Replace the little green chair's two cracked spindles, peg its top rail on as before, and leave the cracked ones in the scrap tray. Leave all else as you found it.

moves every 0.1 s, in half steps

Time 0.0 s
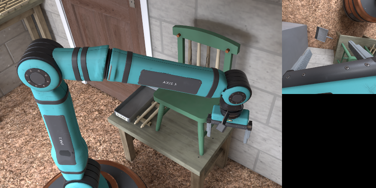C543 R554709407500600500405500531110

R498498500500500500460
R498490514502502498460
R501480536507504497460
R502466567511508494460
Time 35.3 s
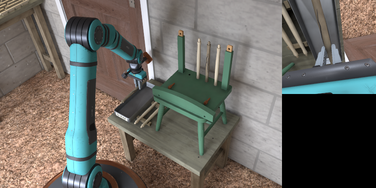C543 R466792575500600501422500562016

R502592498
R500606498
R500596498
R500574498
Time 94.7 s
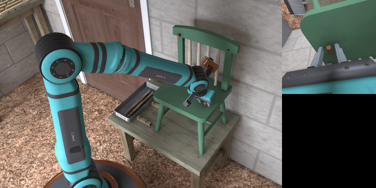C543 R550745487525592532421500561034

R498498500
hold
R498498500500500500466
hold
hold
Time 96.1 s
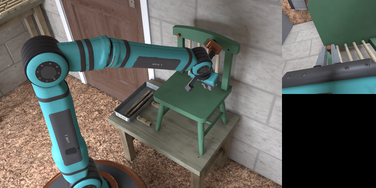C543 R553719488527590535421500562013

R526346504509502493500
R525350506509502493500
R527358510507502493500
R531390521507502495500
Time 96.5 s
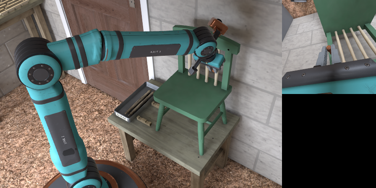C543 R558696489530587538422500563013

R536426534505500497500
R536462542
R536482544
R532488541500500498500
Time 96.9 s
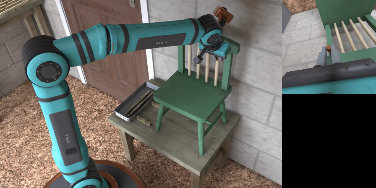C543 R564690495531587539422500563013

R529492537
R519494525
hold
hold
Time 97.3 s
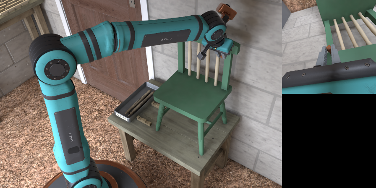C543 R567689499532586539422500563013

hold
R498498500
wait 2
R501496504
R505496509502498498500
R508496513
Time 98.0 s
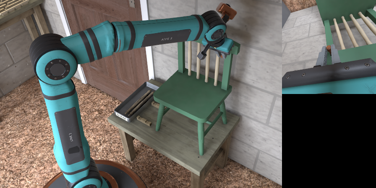C543 R567689500532586539422500563013

R508498513
R508496511500500500500
R508496511
R510496514
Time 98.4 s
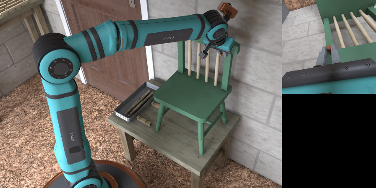C543 R569689502532586540422500562013

R514498518
R515498520
R515498520
R515496520
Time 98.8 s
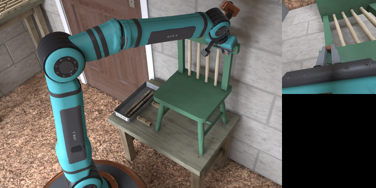C543 R572689505532586540422500562013

R513496520
R510496514
hold
R500496502
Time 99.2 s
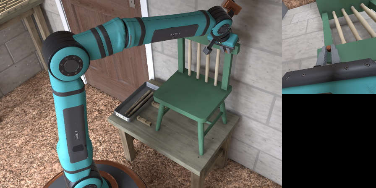C543 R574689508531586540422500562013

hold
hold
R498496502500500498540
R498496502500500498540
R498498500500500500540
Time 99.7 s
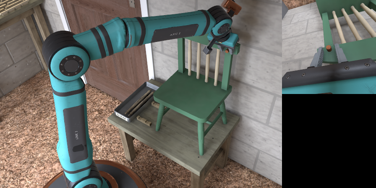C543 R574689508532586540422500562045

R498496498500500500525
hold
hold
R490494488
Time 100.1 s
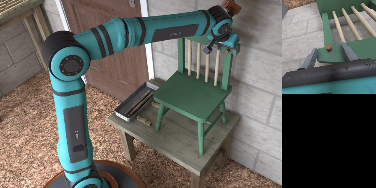C543 R574689508532586539422500562070

R474488472
R448476456
R420462450
R398450453
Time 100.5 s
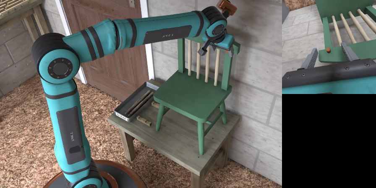C543 R566686502532586540422500562070

R383444459
R388446467
R403454474
R432468482
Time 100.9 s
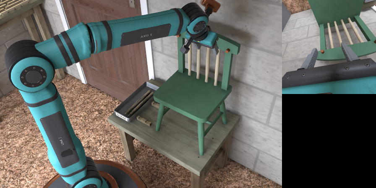C543 R550678497532586540422500562070

R461480490
hold
hold
hold
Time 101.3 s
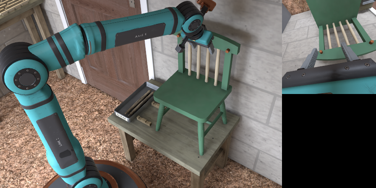C543 R546677496532586539422500562070

hold
hold
hold
hold
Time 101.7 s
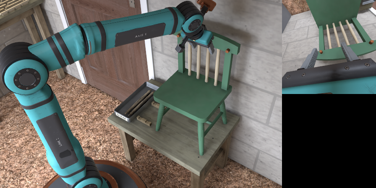C543 R546677496532586539422500562070

hold
